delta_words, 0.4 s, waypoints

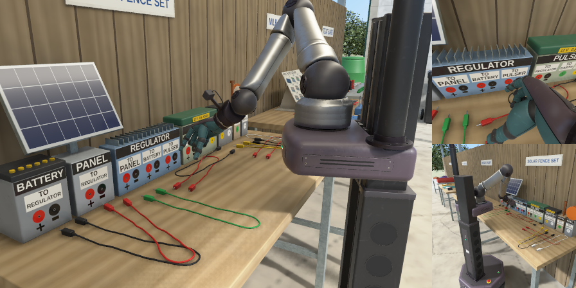R -88 314 1017, -49 82 -29, -51 0 86, 64, tips 15 -7 124, 15 100 125, 6 43 74, -10 40 66, -21 39 60. Base. Camera 425, 0 27 96, 100 0 0

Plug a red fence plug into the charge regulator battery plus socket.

R left 16 down 22 away 9 ccw 16 close 28t500519500i500478500m500500501r500500501l499499501 B500501500
